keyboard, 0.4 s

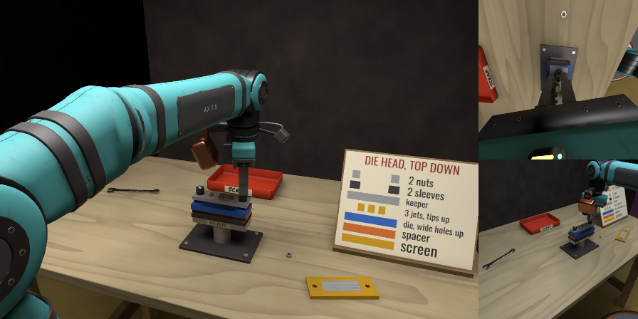R 9 358 707, 0 100 0, 0 0 -100, 12. Base. Camera 519, 0 38 93, 100 0 0

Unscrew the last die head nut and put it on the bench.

> q1 x12
